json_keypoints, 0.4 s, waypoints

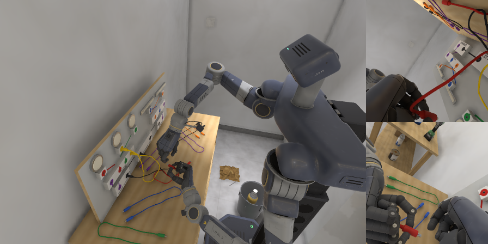R 476 39 221, 5 -2 -100, 38 93 0, 12, tips 17 28 106, 17 66 107, 6 43 74, -10 40 66, -22 39 60. L 468 54 198, 90 -33 29, 32 94 7, 1, tips 18 -35 106, 18 -57 108, 7 -45 63, -10 -43 56, -22 -42 51. Base. Camera 302 626 878, 16 -79 -59, -98 -21 2
{"right": {"points": [470.5, 41.5, 341.3, 470.4, 24.5, 221.4, 482.5, 54.1, 221.5], "thumb": [17.1, 27.8, 106.1], "index": [17.3, 66.3, 107.5], "middle": [6.4, 43.4, 74.1], "ring": [-10.1, 40.4, 65.9], "little": [-21.6, 39.3, 59.5]}, "left": {"points": [359.8, 93.4, 163.1, 471.1, 63.8, 198.4, 464.3, 44.0, 196.9], "thumb": [17.7, -34.8, 105.6], "index": [18.5, -56.8, 108.2], "middle": [6.8, -44.6, 62.9], "ring": [-10.0, -43.2, 55.9], "little": [-21.8, -41.8, 51.2]}, "base": [0.0, 0.0, 0.000]}

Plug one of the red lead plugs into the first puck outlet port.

{"right": {"points": [464.8, -3.4, 343.1, 462.5, -20.4, 223.5, 479.5, 2.6, 223.3], "thumb": [17.0, 30.9, 104.7], "index": [17.5, 62.3, 106.1], "middle": [6.4, 43.9, 73.7], "ring": [-10.1, 40.5, 65.0], "little": [-20.6, 39.3, 58.5]}, "left": {"points": [409.1, 114.8, 162.8, 523.9, 87.7, 186.7, 519.5, 69.7, 179.2], "thumb": [19.3, -45.3, 100.2], "index": [21.4, -44.9, 101.0], "middle": [6.8, -44.6, 62.8], "ring": [-10.2, -43.5, 55.7], "little": [-21.1, -41.1, 52.0]}, "base": [0.1, 0.0, 0.000]}
